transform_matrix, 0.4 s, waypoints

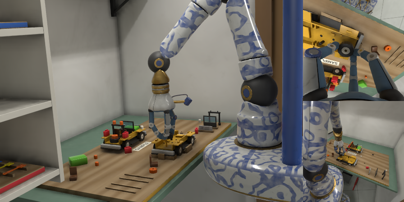R 369 71 95, -1 0 -100, 17 98 0, 24, tips 0 -47 146, 6 3 147, -6 3 146. Base. Camera -203 1212 471, 46 -86 -20, -89 -46 -6
matrix: -0.985 0.175 -0.011 0.369 0.175 0.985 0.001 0.071 0.011 -0.001 -1.000 0.095; gripper: 0.024; thumb: 0.000 -0.047 0.146; index: 0.006 0.003 0.147; middle: -0.006 0.003 0.146
base: 0.000 0.000 0.000

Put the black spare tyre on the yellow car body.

matrix: -0.986 0.166 -0.006 0.374 0.167 0.986 -0.010 0.073 0.004 -0.011 -1.000 0.081; gripper: 0.009; thumb: 0.000 -0.040 0.145; index: -0.004 -0.002 0.141; middle: 0.003 -0.002 0.141
